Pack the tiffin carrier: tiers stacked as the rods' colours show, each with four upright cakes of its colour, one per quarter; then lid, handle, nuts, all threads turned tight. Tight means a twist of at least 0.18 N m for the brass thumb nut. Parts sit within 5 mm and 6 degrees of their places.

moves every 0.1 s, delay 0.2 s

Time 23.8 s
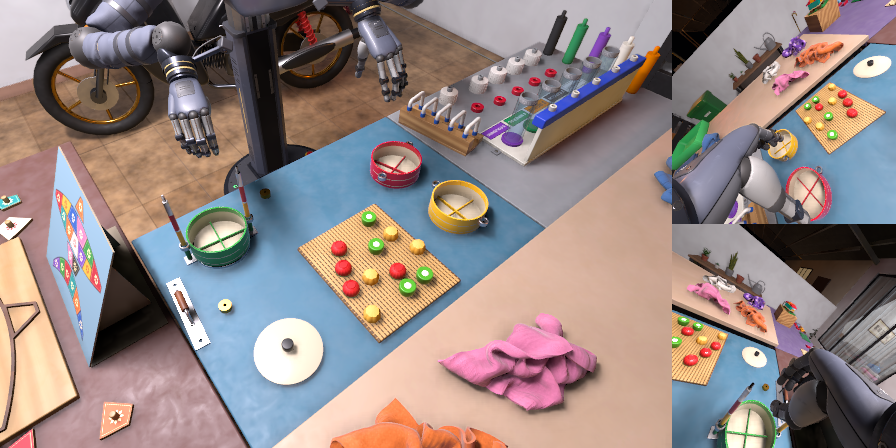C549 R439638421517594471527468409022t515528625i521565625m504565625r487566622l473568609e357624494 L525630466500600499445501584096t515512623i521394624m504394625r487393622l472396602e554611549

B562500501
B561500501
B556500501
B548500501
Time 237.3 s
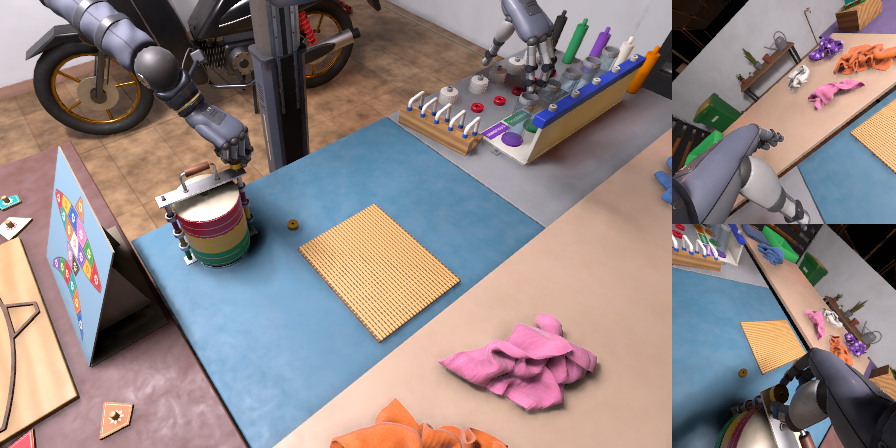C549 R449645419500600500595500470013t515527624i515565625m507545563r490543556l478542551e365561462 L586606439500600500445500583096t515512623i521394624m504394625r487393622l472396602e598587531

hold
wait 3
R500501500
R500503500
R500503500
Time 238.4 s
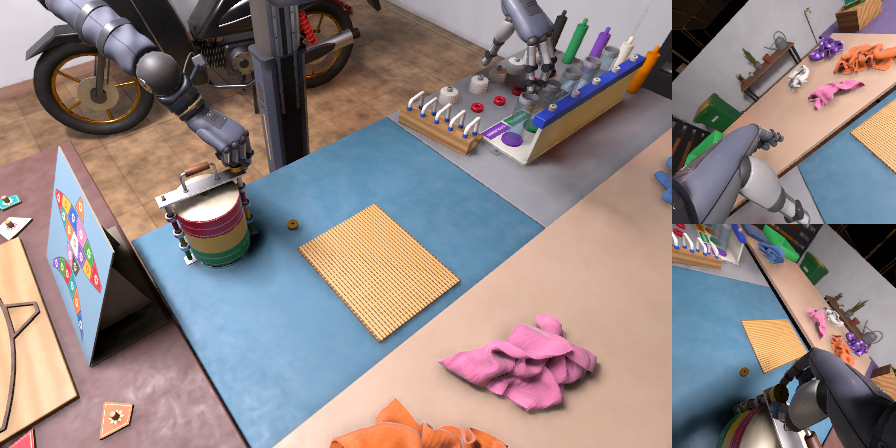C549 R449647419500600500595500470013t515527624i515565625m507545563r490543556l478542551e366561462 L586606439500600500445500583096t515512623i521394624m504394625r487393622l472396602e598587531

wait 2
Rt500508498i501493498m500500501r500500501l500500501
Rt500496500i500504500m500500502r500499502
Rt498495500i501505500m500500503r500499502l500499502
Rt493497500i507503500r500499502l501499502
Rt487502500i513498500m500500502r500500502
Rt485507500i515493500m500500502r500500502l501500502
Rt490508500i510492500
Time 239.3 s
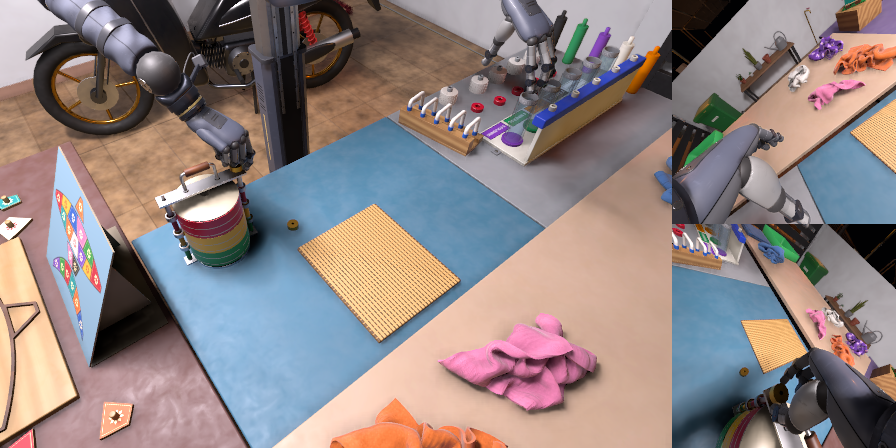C549 R449647419500600500595500470019t513523624i518569625m507545566r490542558l478541553e366561462 L586606439500600500445500583096t515512623i521394624m504394625r487393622l472396602e598587531

Rt499510500i501490499m500500502r500500501
Rt508513499i494487497r500500501
Rt511515498i491485495
Rt513510499i493489496l500500501
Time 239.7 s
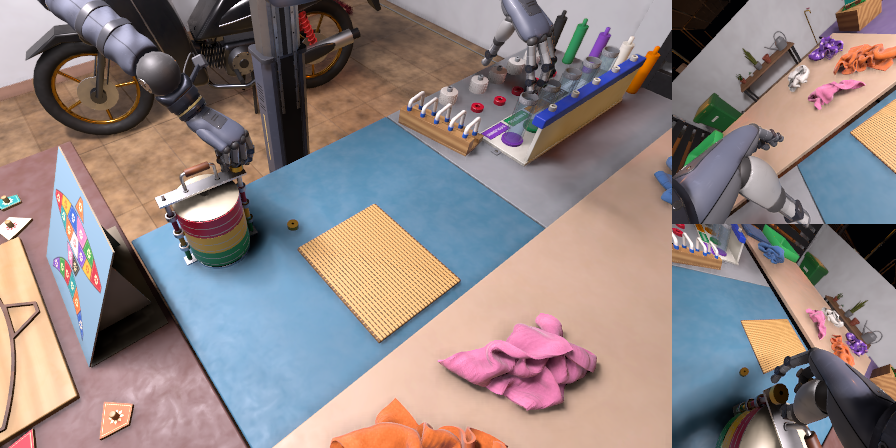C549 R449647419500600500595500470007t499531624i532561625m507545568r490542560l479541554e366561462 L586606439500600500445500583096t515512623i521394624m504394625r487393622l472396602e598587531

Rt513509499r500500501
Rt514510498i494489495
Rt513511497i493489495m500500501
Rt513512496i492488495
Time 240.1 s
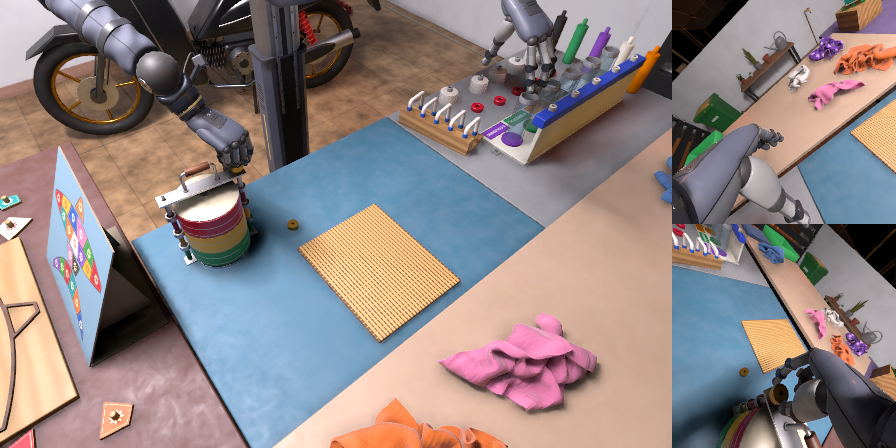C549 R449647419500600500595500470006t503532625i529560625m506545569r490542561l478541555e366561462 L586606439500600500445500583096t515512623i521394624m504394625r487393622l472396602e598587531

Rt513513495i493487495
Rt512515495i494486495
R500500501t511516495
Ri498485495
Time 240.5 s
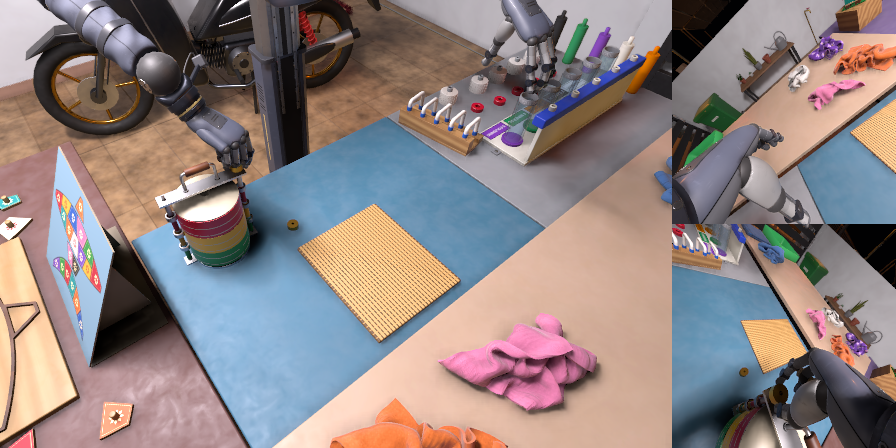C549 R449647419500600500595500470012t510528625i521563625m506545569r490542562l478541556e366562461 L586606439500600500445500583096t515512623i521394624m504394625r487393622l472396602e598587531

Rt502500499i498502500
Rt501497499i499505500
Rt500496500i499505500
Rt496497500i504503500
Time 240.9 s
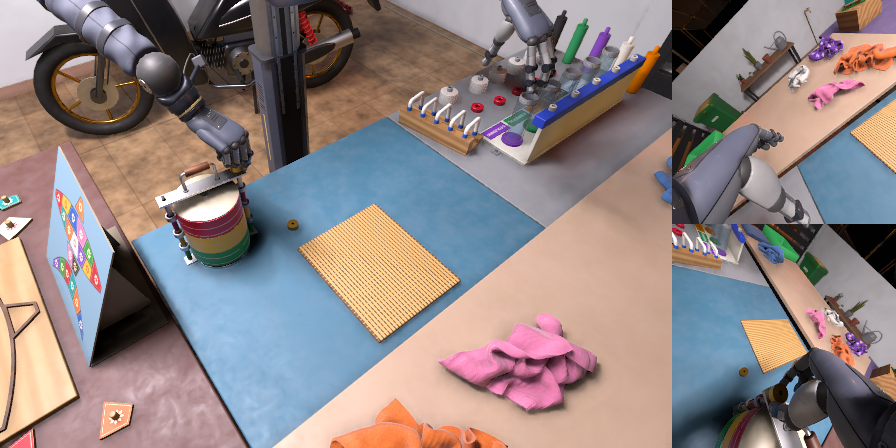C549 R449647419500600500595500470014t517526624i515565625m507545569r490542562l478541556e366562461 L586606439500600500445500583096t515512623i521394624m504394625r487393622l472396602e598587531

Rt488501500i510499500
Rt483506500i515495500
Rt485508500i514492500
Rt494509500i506491499
